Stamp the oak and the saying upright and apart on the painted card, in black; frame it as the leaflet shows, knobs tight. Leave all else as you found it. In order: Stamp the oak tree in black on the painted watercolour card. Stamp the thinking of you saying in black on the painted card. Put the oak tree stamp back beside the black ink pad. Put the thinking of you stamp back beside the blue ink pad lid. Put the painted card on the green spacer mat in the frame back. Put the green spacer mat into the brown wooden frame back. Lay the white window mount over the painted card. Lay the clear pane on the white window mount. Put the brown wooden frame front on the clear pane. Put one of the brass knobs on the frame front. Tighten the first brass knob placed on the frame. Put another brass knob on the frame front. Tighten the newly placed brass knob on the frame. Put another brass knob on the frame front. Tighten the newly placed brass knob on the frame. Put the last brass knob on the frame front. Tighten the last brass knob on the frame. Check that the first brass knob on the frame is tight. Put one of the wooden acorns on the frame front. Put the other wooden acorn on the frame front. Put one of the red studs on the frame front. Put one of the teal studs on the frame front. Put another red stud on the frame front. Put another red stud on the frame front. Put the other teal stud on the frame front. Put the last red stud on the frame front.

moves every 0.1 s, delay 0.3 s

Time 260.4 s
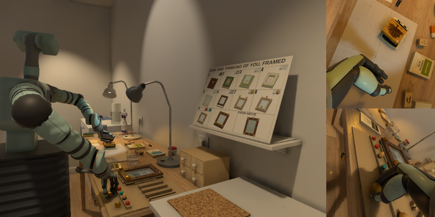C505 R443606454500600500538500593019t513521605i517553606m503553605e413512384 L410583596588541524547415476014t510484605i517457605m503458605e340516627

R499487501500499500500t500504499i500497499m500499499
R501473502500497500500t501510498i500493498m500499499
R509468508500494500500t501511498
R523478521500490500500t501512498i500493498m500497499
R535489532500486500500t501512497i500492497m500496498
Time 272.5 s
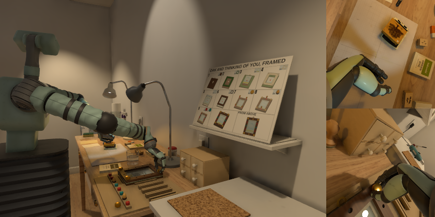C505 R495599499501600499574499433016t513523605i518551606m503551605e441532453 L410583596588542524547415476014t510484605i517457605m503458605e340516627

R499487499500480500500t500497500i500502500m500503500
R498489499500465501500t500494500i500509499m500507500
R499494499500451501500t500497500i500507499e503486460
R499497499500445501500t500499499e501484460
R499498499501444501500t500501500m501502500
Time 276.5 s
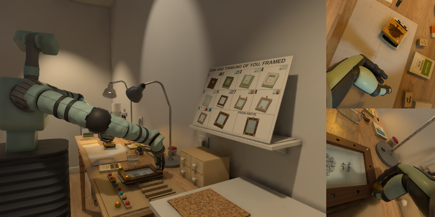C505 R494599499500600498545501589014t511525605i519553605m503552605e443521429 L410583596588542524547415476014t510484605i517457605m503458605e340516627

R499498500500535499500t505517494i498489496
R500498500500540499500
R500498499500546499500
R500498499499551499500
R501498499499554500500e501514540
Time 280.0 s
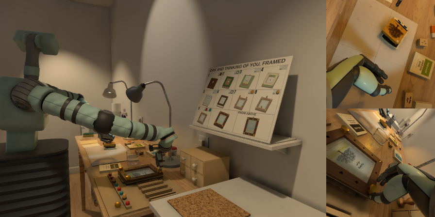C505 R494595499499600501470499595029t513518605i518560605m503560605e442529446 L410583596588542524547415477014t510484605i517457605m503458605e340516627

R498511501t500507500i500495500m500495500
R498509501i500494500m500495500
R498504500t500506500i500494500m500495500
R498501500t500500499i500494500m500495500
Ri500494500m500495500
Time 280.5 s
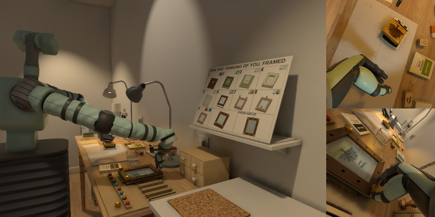C505 R494598499500600500470500595022t513522605i518557606m503557605e441531449 L410583596588542524547415476014t510484605i517457605m503458605e340516627

Rt500505499i500498500m500499500
Rt500513497i500496498m500499499
Rt501519495i499493497m500498498
R499498499t501521494i499490496m500495498
hold
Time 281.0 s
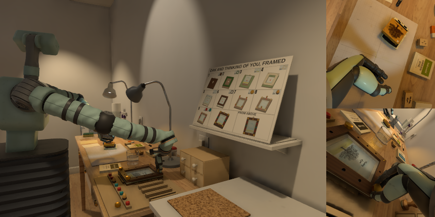C505 R494599499500600499470501595018t513522605i518552606m503552606e441531450 L410583596588542524547415476014t510484605i517457605m503458605e340516627

R499498500500502500500t501518494i499489496m501495498
R499498500500515500500
R499497500500530499500
R499497500500537499500e499492456
R499498499501538499500
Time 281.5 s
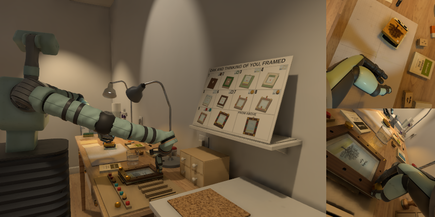C505 R494599499500600499474501597014t513525605i518552605m503552605e441532445 L410583596588542524547415476014t510484605i517457605m503458605e340516627

R499498499501538499500
R500498500500537500500
R499498500501535500500
R498498499501533500500
R499498499501532500500
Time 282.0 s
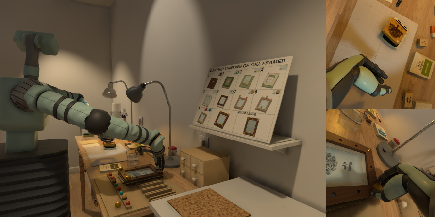C505 R494599499501600498543501590015t513525605i518552605m504553605e442523429 L410583596588541524547415476014t510484605i517457605m503458605e340516627

R499498499500534499500e499510504
R499498499500539499500
R500498499500545499500
R500498499500550500500
R500498499500554500500e500514538
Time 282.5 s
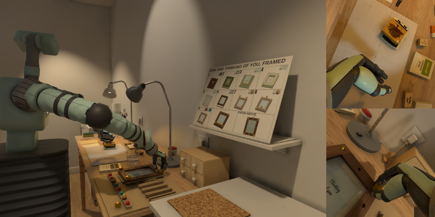C505 R494599499500600499589500546015t513526604i518553605m504554605e442524429 L410583596588542524547415476014t510484605i517457605m503458605e340516627

R500498499499555499500
R499497499499553499500
R498497499499536500500
R498498499499514500500
hold
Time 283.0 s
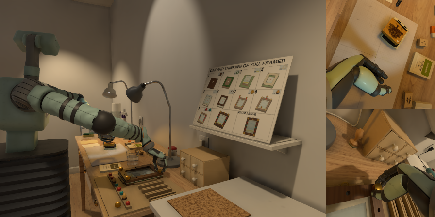C505 R495599499501600500587499451015t513525605i518552605m504554605e441532449 L410583596588542524547415476014t510484605i517457605m503458605e340516627

Rt503517494m500493497
Rt503515496i499491497m500494498
R498497499t501506499i500496499m500498499
Rt499500500i500501500m500501500
R499496499t499499500m500501500
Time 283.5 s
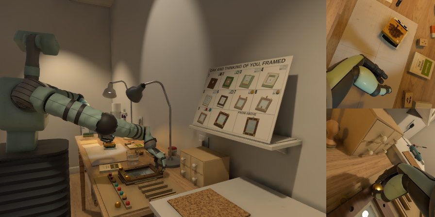C505 R495599499501600499574499433015t513526604i518552605m503553605e441533453 L410583596588542524547415476014t510484605i517457605m503458605e340516627

R499495499t499498500i500501500m500502500
R499491498500493500500t500498500i500501500m500502500
R499487498500482500500t500496500i500504500m501505500e505490481
R499489498500467501500t500494500i500505500m500504500e505487469
R500494498500453501500t500496500e502488461
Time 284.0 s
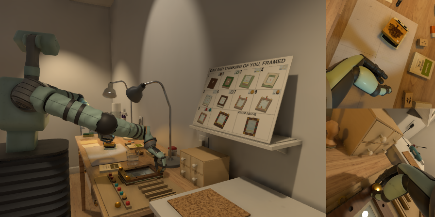C505 R495598499501600499576499435020t513523605i518555606m503556605e441532451 L410583596588542524547415476014t510484605i517457605m503458605e340516627

R499497499500446501500e500487459
R499498499500444501500
R498499499500444501500
R498499500501445502500e501479483
R499498499501452501500
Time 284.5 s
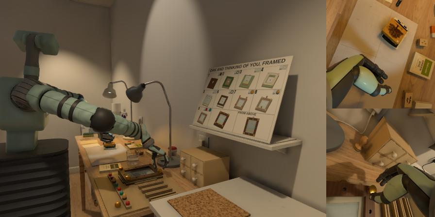C505 R494595499500600498600500507029t512518605i518560606m503560605e442524431 L410583596588542524547415476014t510484605i517457605m503458605e340516627

R501496499502460500500
R501497500501463500500e499509504
R501497500500461500500e494529507
R499498499501456501500
R498499499501451501500
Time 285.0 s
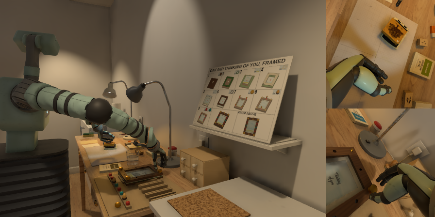C505 R494595498501600498555502584029t512518605i518560606m503560605e443519427 L410583596588542524547415476014t510484605i517457605m503458605e340516627

R498499500501450501500
R498499501500468501500
R497498501499489500500
hold
hold
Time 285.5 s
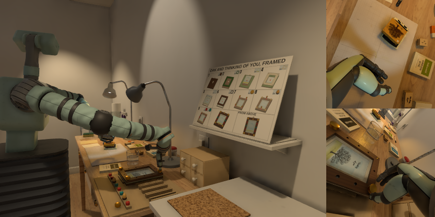C505 R494595498500600500473500596029t512518605i518560606m503560605e442529445 L410583596588542524547415476014t510484605i517457605m503458605e340516627

R499506499500500500500t500505500i500496500m500497500
R499512500t500508500i500493500m500494500
R499510501500500500500
R499504500t500507500i500493500m500494500
R498500500t500501499i500497499m500494499
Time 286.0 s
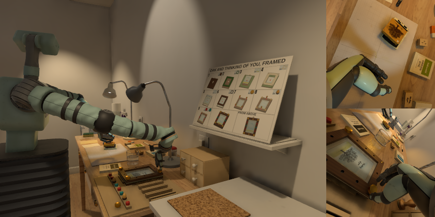C505 R494597498500600500469500595026t513520605i518559606m503559605e442531449 L410583596588542524547415476014t510484605i517457605m503458605e340516627

Ri499499499m500494500
Rt500505499i499496499m500499500
Rt501513497i499493498m500499499
Rt501518496i500490498m500498498
Rt501518495i500490497m500496498
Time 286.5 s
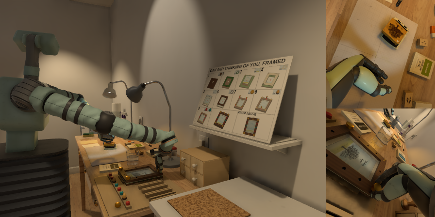C505 R494599499500600500469500595018t512522605i518553605m503551606e441531451 L410583596588542524547415476014t510484605i517457605m503458605e340516627

Rt501518495i499489497
R498498500500503500500t501518494i499488496m501495498
R499498500500516500500
R499499499500529500500
R498498498501536499500t502519494e499493455 L499498499
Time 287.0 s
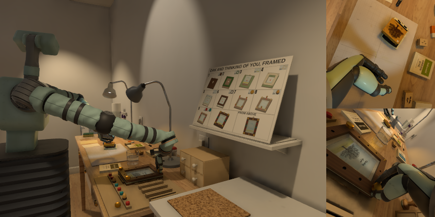C505 R494599499500600499471501596015t512525605i518553606m503552605e441531450 L410583596588542524547415476014t510484605i517457605m503458605e340516627

R499498499501538499500t503519494i498487496m500494498
R499499499500538500500
R499499500500537500500t504519494
R498499500501535500500e505480496
R498499500501534500500e500497497
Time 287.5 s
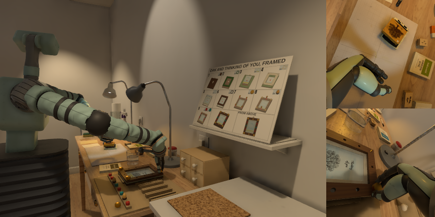C505 R494599499500600499536501593014t511525605i518552606m503552605e441526429 L410583596588541524547415476014t510484605i517457605m503458605e340516627

R499499499500534500500
R499498499500535500500
R499498499500540499500
R500499500500546499500
R500499500500551500500
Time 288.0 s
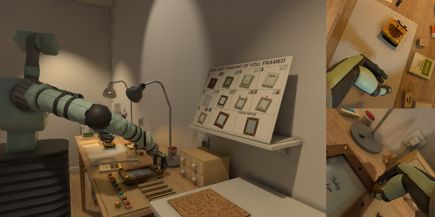C505 R494599499499600500586501552014t511525605i518552606m503552606e441524428 L410583596588542524547415476014t510484605i517457605m503458605e340516627

R500498499499554500500e500515540
R500499500498555500500
R499498500498553500500
R498498499499534500500
R498498499499512500500
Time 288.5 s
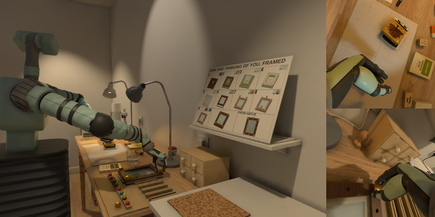C505 R495599499500600501591500459014t511525605i518552606m503552605e441533444 L410583596588542524547415476014t510484605i517457605m503458605e340516627

hold
hold
Rt504516495i500490496m501495497
R498497499t501506499i500496499m500498499
Rt500499500i500501500m500501500
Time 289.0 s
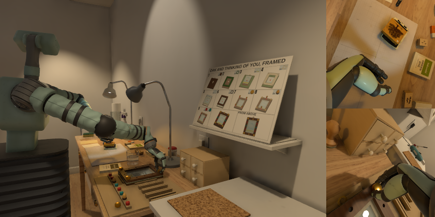C505 R495599499501600500575500433014t512525605i518552606m503552606e440535452 L410583596588542524547415476014t510484605i517457605m503458605e340516627

R499495499500499500500i499501500m500501500
R499490499500491500500t500498500i499501500m500502500
R500487499500480500500t500498500i499502500m500502500e506490480
R500489499500464500500t500496500i500505500m500505500e505487467
R499494499500451501500t501495499i500507499m500506500e502487459
R499497499500446501500t501497499i500505499e500486460
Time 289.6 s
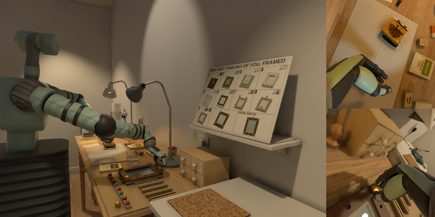C505 R495596499501600500584499446020t512522605i517555606m503555606e441533447 L410583596588542524547415476014t510484605i517457605m503458605e340516627

R499499499500445501500i500502499
R499499499501446501500
R498498499501448501500e502479485
R499498499501453500500
R501497498501460500500
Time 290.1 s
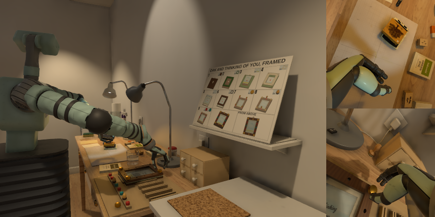C505 R494595499500600499591501541029t512518604i517560605m503560606e441525428 L410583596588542524547415476014t510484605i517457605m503458605e340516627

R501497499501462500500e498513504
R500498500501457501500
R499499499501452501500
R499498500501451500500
R498499500501455500500
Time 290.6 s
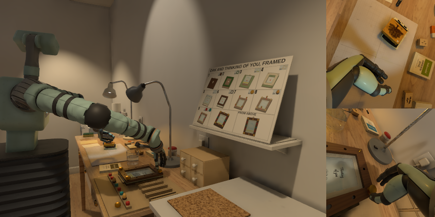C505 R495595499500600498530502595029t512518604i517560605m503561606e441525428 L410583596588542524547415476014t510484605i517457605m503458605e340516627

R497499500500473500500
R497498500
R498497499499499500500
R498498498
hold
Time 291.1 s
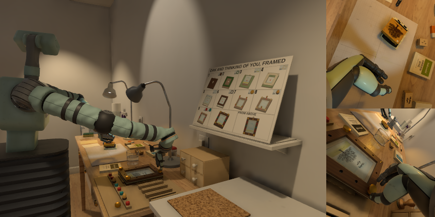C505 R495595499501600500469500595029t512518604i517560605m503561606e442530446 L410583597588542524547415477014t510484605i517457605m503458605e340516627

R499500500t500503500i500497500m500496500
R498506501t500505500i500495500m500494500
R498511501
R498509500499500500500t500504500i500495500m500494500
R498504499t500499500i500495500m500494500
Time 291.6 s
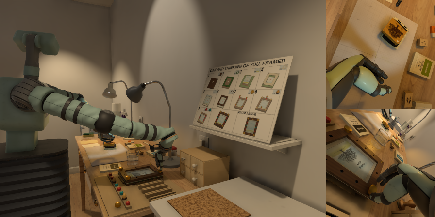C505 R494596499500600500469500595025t513520604i517558605m503558606e442530448 L410583596588542524547415476014t510484605i517457605m503458605e340516627

R498500500500500500500i500495500m500494500
Ri500495500m500494500
R498498499i501500500m500494500
Rt501505499i500497499m501498499
Rt501511498i500494498m501497498
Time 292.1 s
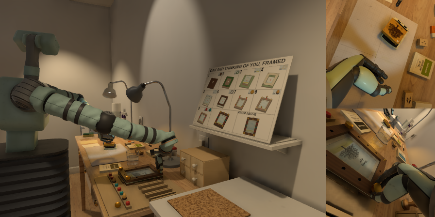C505 R494600499500600500469500595018t512520604i518552606m503550606e441531452 L410583596588542524547415476014t510484605i517457605m503458605e340516627

Rt502517496i499490497m501496497
Rt501512497i499493497
R498498499500504500500
R499498499500517500500
R498498499500530499500i500493498
R498498499500536499500
R498498499501538500500t502513497i500492498e500488466
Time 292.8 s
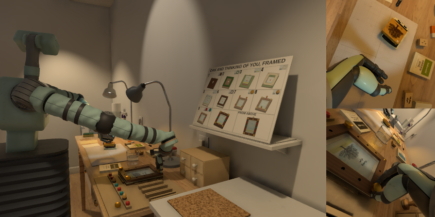C505 R495600499500600499475501597015t512522604i517551605m504549605e441532446 L410583596588542524547415476014t510484605i517457605m503458605e340516627

R498498499501539500500t503515496i499491497m500494497
R498498500500538500500i499490497
R498498500501536500500t503515496
R497498500501535499500
R497498501500535499500
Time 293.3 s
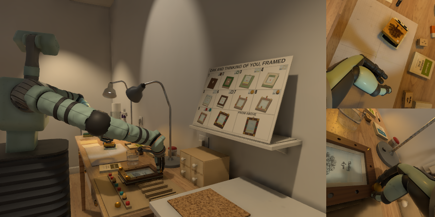C505 R495600499500600498544502590015t512523604i518551605m504549606e442524428 L410583596588542524547415476014t510484605i517457605m503458605e340516627

R498498501500536499500
R498498500500541499500
R499498501500547499500
R499498501500551499500
R499498501500554499500e499515542
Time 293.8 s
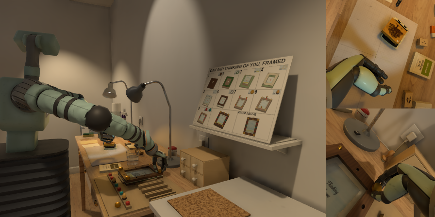C505 R495600499499600499591501541014t512523604i518551606m503550605e441527430 L410583596588542524547415476014t510484605i517457605m503458605e340516627

R499498501499555499500
R498498501499550499500
R498498501499530500500
hold
hold
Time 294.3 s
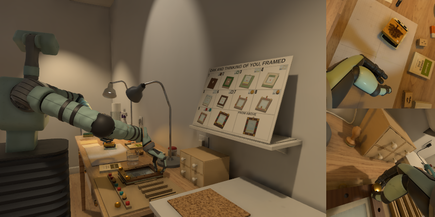C505 R495600499500600500585500447014t512523604i518551606m503549605e440535450 L410583596588542524547415476014t510484605i517457605m503458605e340516627

Rt503514496
Rt501507499i500495499m500497499
R499496501t499500500i500501500m500501500
Rt500499500
R499495500500499500500t500498500i500501500m500501500
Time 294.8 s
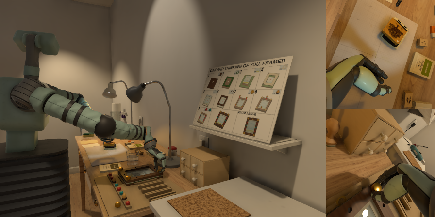C505 R495600499500600500574500433014t512523604i518551606m503549605e439535453 L410583596588542524547415476014t510484605i517457605m503458605e340516627

R498490500500491500500t500498500i500501500m500502500
R498486500500480500500t500497499i500503499m500503499e506490479
R499489500500464500500t500495500i500507499m500509499e506488467
R500494499500451500500t501497500m500508499e503488459
R499497499500446501500t501499501i500504500m500505500e500486459
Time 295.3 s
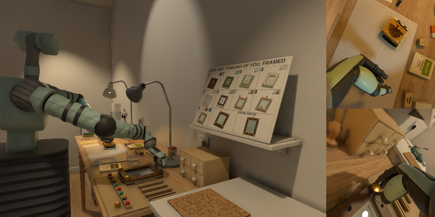C505 R494597499500600500581500441020t512521604i518555606m503553606e441533448 L410583596588542524547415476014t510484605i517457605m503458605e340516627

R499498499501445501500
R499499498501447501500t500501500
R498499498501449501500
R499499499501454501500e504479496
R500498499501460500500
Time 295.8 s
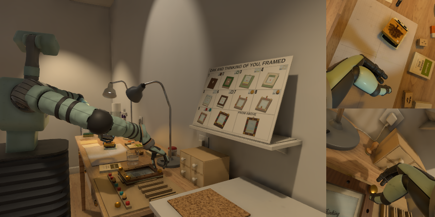C505 R494595499499600498595501532030t513518605i518561605m503560605e441525428 L410583596588542524547415476014t510484605i517457605m503458605e340516627

R502497499501462500500
R501497499501459501500
R499498499501455501500
R499499499501451500500
R499499500501453500500
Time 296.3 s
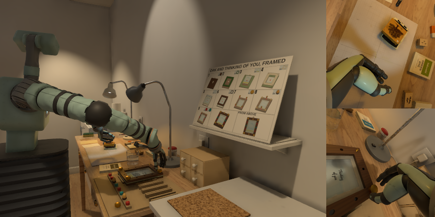C505 R494595499500600498541502591029t513518604i518561605m503560605e442523429 L410583596588542524547415476014t510484605i517457605m503458605e340516627

R497498501501470501500
hold
hold
R498498499499500499500
hold
